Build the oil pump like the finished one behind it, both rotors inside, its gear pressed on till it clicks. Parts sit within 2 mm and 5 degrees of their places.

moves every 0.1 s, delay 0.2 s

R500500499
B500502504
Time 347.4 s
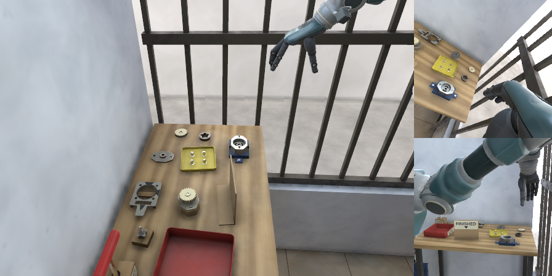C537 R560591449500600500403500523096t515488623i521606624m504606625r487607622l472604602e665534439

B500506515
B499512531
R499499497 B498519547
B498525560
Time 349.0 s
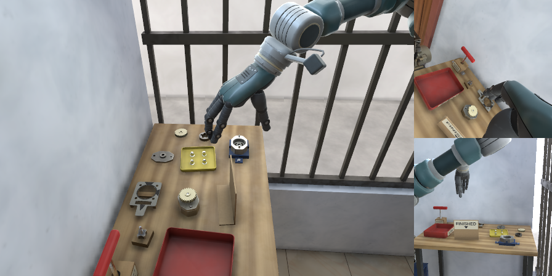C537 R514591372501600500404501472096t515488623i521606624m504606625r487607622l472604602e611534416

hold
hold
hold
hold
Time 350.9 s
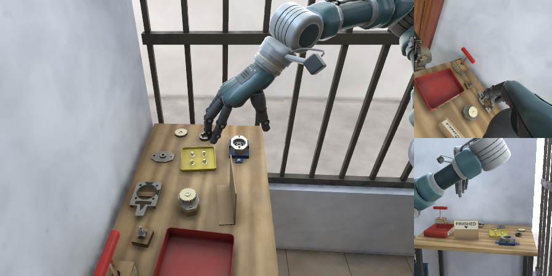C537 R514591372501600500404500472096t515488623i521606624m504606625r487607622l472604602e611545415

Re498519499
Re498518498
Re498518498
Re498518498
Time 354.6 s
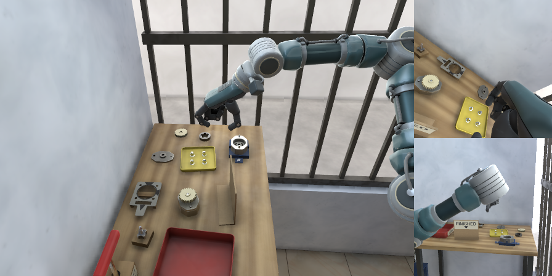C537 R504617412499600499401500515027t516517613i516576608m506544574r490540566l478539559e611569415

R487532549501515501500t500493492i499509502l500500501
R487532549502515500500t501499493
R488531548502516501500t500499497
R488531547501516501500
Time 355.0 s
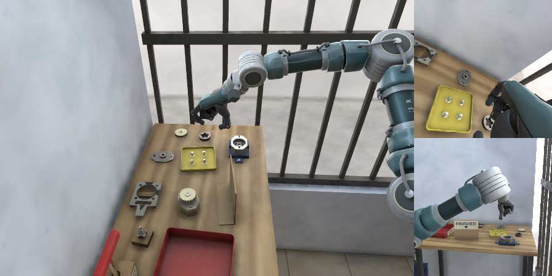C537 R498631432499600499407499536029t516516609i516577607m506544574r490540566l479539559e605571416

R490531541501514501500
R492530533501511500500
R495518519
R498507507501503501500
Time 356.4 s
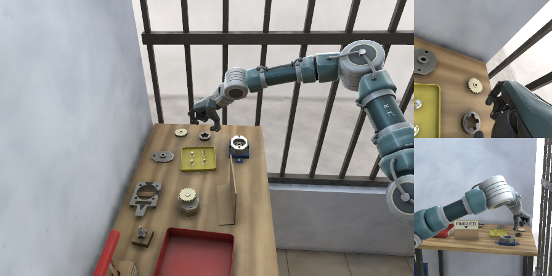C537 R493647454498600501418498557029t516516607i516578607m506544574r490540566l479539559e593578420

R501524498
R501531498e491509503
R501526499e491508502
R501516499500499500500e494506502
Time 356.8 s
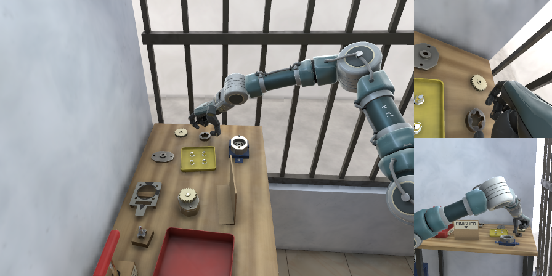C537 R493653454498600501418498557029t516516607i516578607m506544574r490540566l479539560e592579420

hold
hold
R501503499
hold
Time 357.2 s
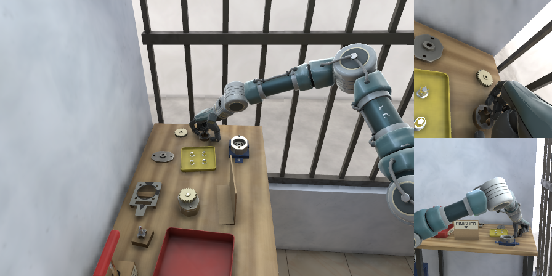C537 R493657454498600501418498557029t515517607i516578607m506544574r490540566l479539560e590580420

R501502499t501499501
R501499499t501498501
R501497499t501505500i500495500
hold
Rt501505499i501495500
Ri500495500
Rt500499500i500498500
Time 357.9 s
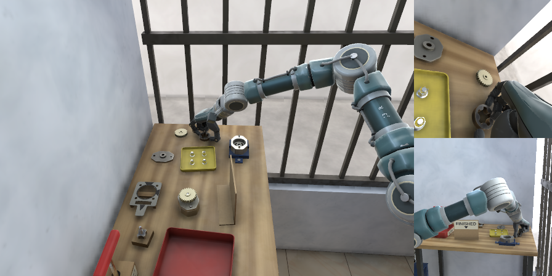C537 R493657454499600501418498557024t516520607i516574608m506544574r490540566l479539560e590580420

Rt499502499i500497498m500500498r500501498l500500498
Rt500506498i501495497m500500497r500500497
Ri501495498m500500497r500500497l501500497
R500497499t501507499i501493499m500500497r500500497
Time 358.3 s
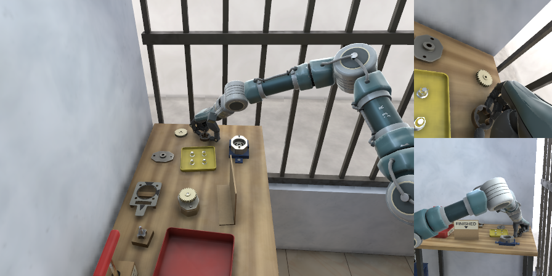C537 R493657454498600501418498557023t516520607i517572608m506544574r490540566l479539559e590580420

R500493499m500500497r500500497l501501497
R503485498500498500500m500500497r500500497
R507477496500495500500t500508498i501493498m500500497r500500497l500500498
R515474490500490500500m500500497r500500497l500500498
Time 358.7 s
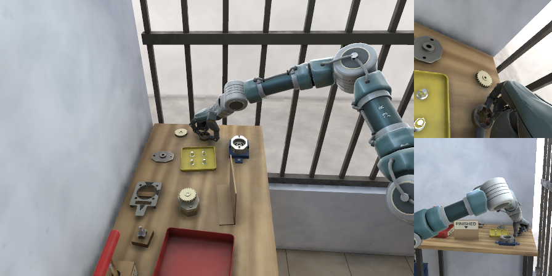C537 R493656453498600501418498557021t517521607i517571607m506544570r490540562l479539556e590580420

R525477484500486500500
R533482479499484500500m500500497r499501498l500501498
R536486477499483500500
R536490476499482500500
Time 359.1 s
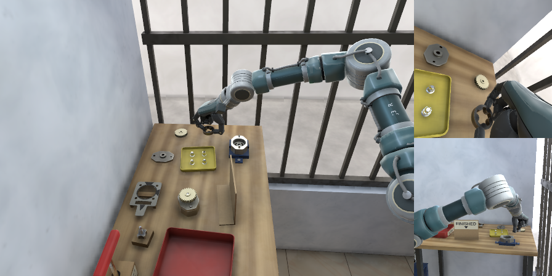C537 R498647450498600501411498546021t516521607i517571608m506544566r491540558l479540553e599577419

R536492476499482500500t501507498m500501499r500501499l500501499
R534495477499484500500
R531499479499486500500
R522501485499490499500r500502499
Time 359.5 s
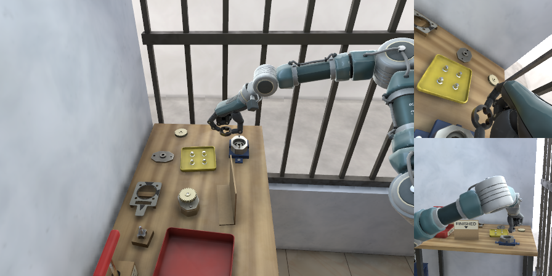C537 R512643441497600500403498523021t516521607i517571608m506544564r490541557l479541551e616578418

R511501492
hold
hold
R500500499500500500500
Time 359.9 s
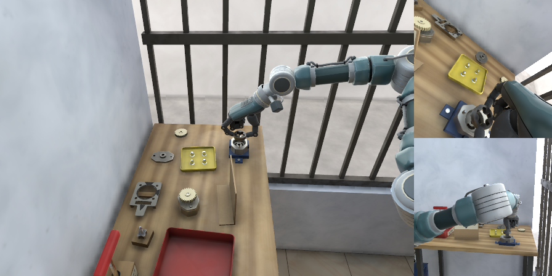C537 R521643435497600499400498509021t517521607i517571608m506545563r490543556l478542551e626581417

hold
R500500499
R500506500498499500500
R500513500497499500500
R500514500
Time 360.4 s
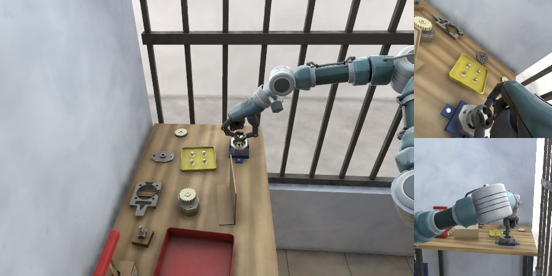C537 R521643435498600498400498509021t517521607i517571608m506545563r490543556l478542551e626581417

R500510500
R500505499500500501500
R500503499
hold
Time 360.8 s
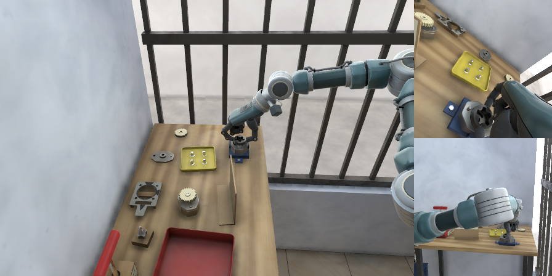C537 R521648435498600495400498508021t517521607i517571608m506545563r490543556l478542551e625584418

hold
hold
R500500499t500505499i501494498
Rt500502500i500498500
Rt500499500i500501500
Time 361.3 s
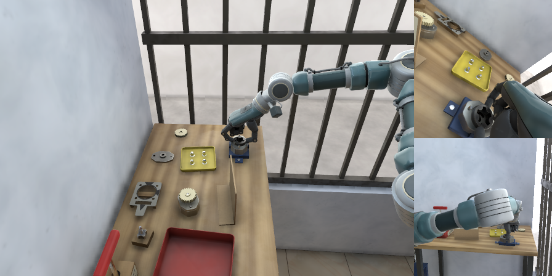C537 R521648435497600495400497508021t517522606i517571608m506545563r490543556l478542551e625584419

Rt500498500i500501500
Rt500497500i500501499
Rt499497500i500502499
Rt499497501i500503500
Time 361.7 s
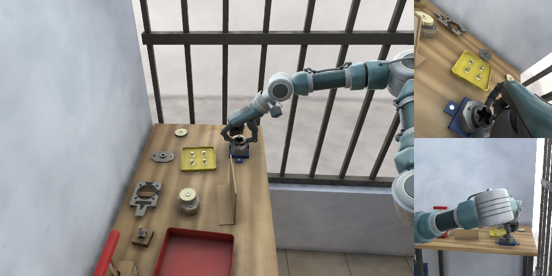C537 R521648435497600495400497508024t517520606i516573608m506545563r490543556l478542551e625584419

Rt499497500
Rt500497500
R500499499t500497500
R500498499
R500493499t500499500m500499503r500499502l500499501
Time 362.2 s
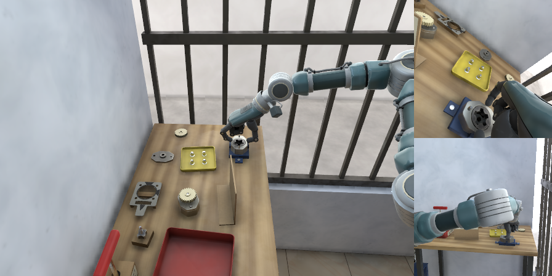C537 R521648435497600495400497508028t516517606i516576608m506545563r490543556l478542551e625584419

R500488499t500501500m500499506r500497503l501497503
R500489499m500500506r500499505l500498505
Rm500500506r500499503
Rm500500505r500500502l500500502
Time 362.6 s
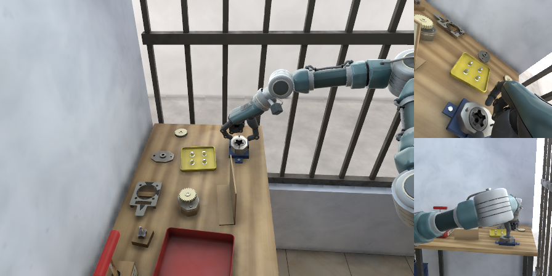C537 R521645435497600495400497508028t516516607i516576608m506544568r490541558l479539553e626584418

Rr500500502l501500502
Rm500500502r500500502
R495497495t501506500i500494500r500499505l501500503
R487491488t502512500i501489500l500500503
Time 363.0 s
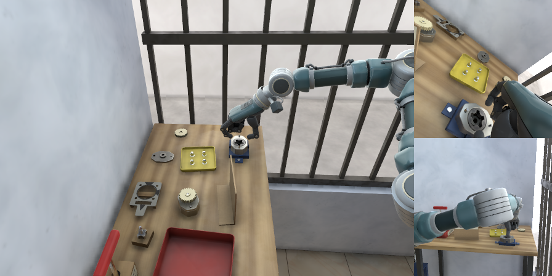C537 R521645435497600495400497508028t516517607i516576608m506544573r490541562l479539557e626584418

R475488478t500502499i500498499r500500502l500500502e478490502
R464490469501499500500t500503498i500498498m500500498r500501498l500500499e469488502
R457495463501499501500t500498500i501496500m500500501r499500500l501500500e461491504
R455498461501499501500t501503500i501496501m500500501r500500501l500500501e458495504
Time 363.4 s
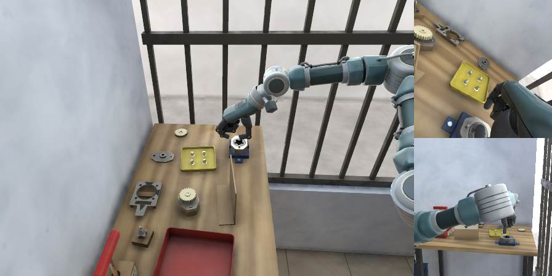C537 R514642430497600496400497508018t517524606i517570607m506544574r490540566l479539560e622582418

R455499461501499502500t500503501i500496501l500500501e457498504
R455499460t500504500e455503503
R456498459500499501500t500503500e455508503
R458499457500499501500t500500499i500498499
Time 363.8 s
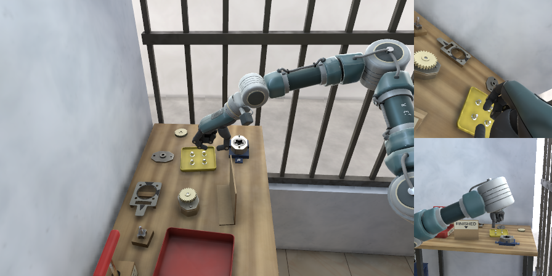C537 R496641415496600497400496507013t517526607i517566608m506544574r490540566l479539560e606578420

R461499455501499502500t501502498i501495498m500500498r500500498l500500498
R464499452501498502500t500499500i500499500m500499500r499500500l501500500
R469498452t500502500i500498500m500500499r500500499l500500499e459525499
R475498456t500501501i500502501m500500501r500500501l500500501e464516495
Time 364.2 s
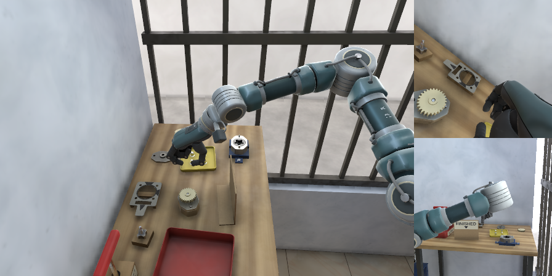C537 R480640399495600498400495506009t518529605i518562607m506544573r490541565l479539559e588582421

R480497459501500502500e469493487
R480496456e468473477
R477496449501499502500e464463468
R475498445e461466462
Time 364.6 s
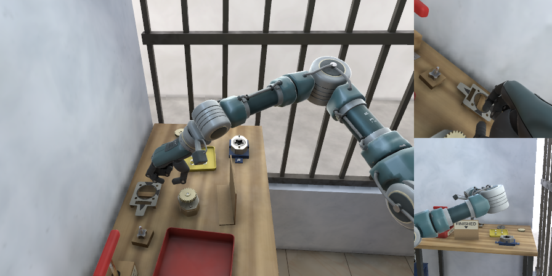C537 R469640382494600499400494505009t517530606i518564608m506543574r490540566l479539560e573587419

R475500445500498501500e462472460
R478503451
R482506459500499501500
R490506474
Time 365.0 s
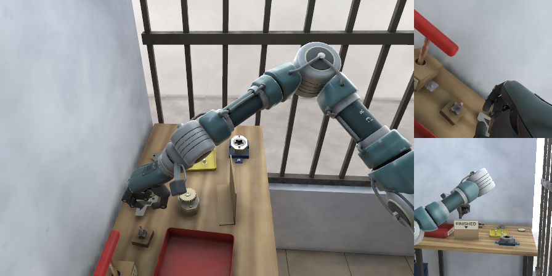C537 R459640362493600500400493504009t518530606i518564608m506543574r490540566l479539560e558573404

hold
R501499499500500501500
hold
hold
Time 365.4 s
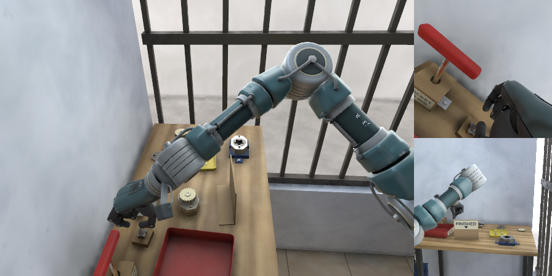C537 R455641353493600501400493504009t518530606i518564608m506543574r490540566l479539560e549569395

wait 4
R504508503
R506516505
R506522505
R503519501
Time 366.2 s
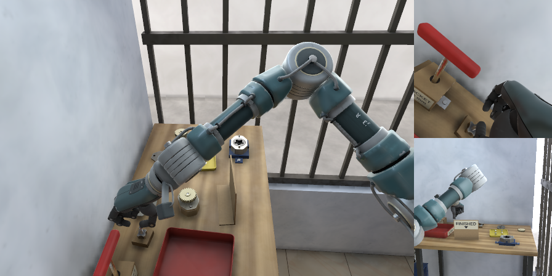C537 R455642353492600501400492503009t518530606i518564608m506543574r490540566l479539560e550570395

R502512499
R501504499
hold
hold
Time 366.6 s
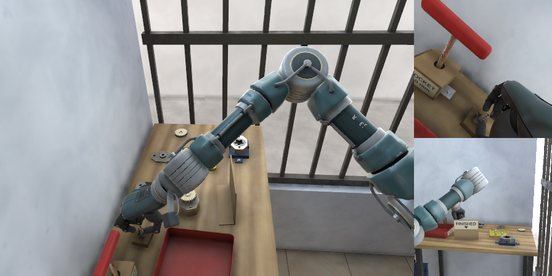C537 R456650355492600501400492504009t518530606i518564608m506543574r490540566l479539560e549572396

R501491500
R501483500
R501476499
R501477499
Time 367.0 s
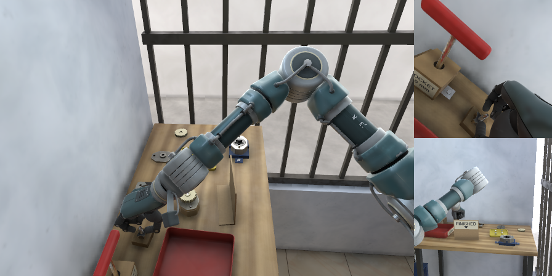C537 R456648355492600501400492504009t518530606i518564608m506543574r490540566l479539560e549572396

R501484499
R501493499
hold
hold
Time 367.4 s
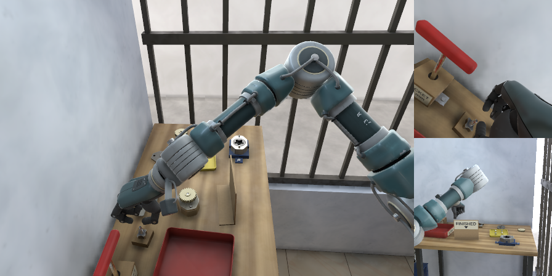C537 R456641355492600501400492503009t518530606i518564608m506543574r490540566l479539560e551570397

R502509499
R502518499
R502523499
R501519499
R502512500
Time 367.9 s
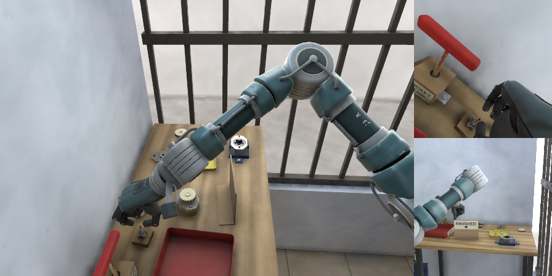C537 R456644355492600501400492503009t518530606i518564608m506543574r490540566l479539560e550570396

hold
hold
hold
hold
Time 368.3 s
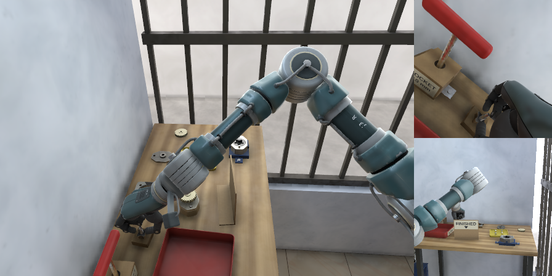C537 R456650355492600501400492504009t518530606i518564608m506543574r490540566l479539560e549572396

R500499499t500505500i500495500
hold
Ri500495500
Ri501495500
Rt500501500i501495500
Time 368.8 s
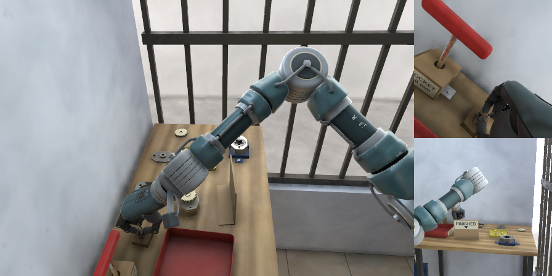C537 R456650354492600501400492504003t518533606i518561608m506543574r490540566l479539560e548572396

Rt500502500i501495500
Rt500503500i500495500
Rt500500499i500499499
Rt501502498i501497497m500500498r500500498l500500498
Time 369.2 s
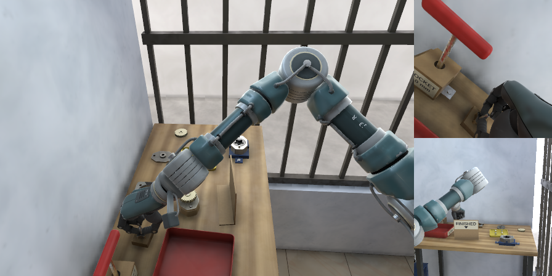C537 R456650354492600501400492504000t517535607i519555609m506543574r490540566l479539560e548572396

Rt501505496i501494495m500500497r500500497l501500497
Rt501506497m500500497r500500497
Rt501507497i501494497m500500497r500500497l501501497
Rm500500497r500500497
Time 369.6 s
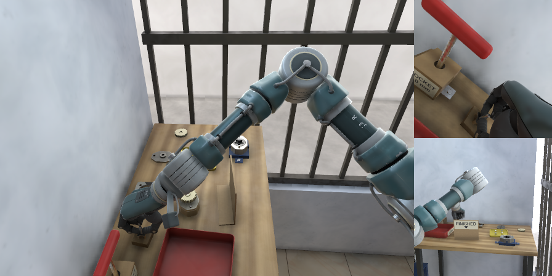C537 R456650355492600501400492504000t518535606i519554607m506543572r490540564l479539558e548572396

Rt500506498i501495498m500500497r500500497l500500498
Rt500503499i500497499m500500497r500500497l500500498
Rt500502499m500500497l500501498
Rm500501498r500501498
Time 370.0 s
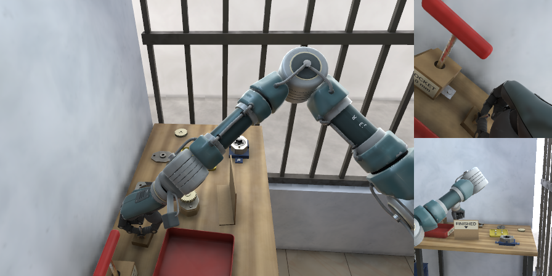C537 R456650354492600501400492504000t518536606i519554608m506544568r490540560l479540555e548572396

hold
Rr499501500
Rt501504498i501496498
R501497500r500501500
R501492500r500501499
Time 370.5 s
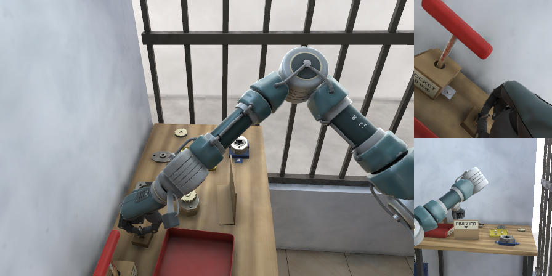C537 R456650354492600501400492504000t517535606i519554608m506544565r490541558l479541553e548572396

R502487506m500500499
R505484517l500501499
R510486534t500505498
R513489548m500500499r500501499
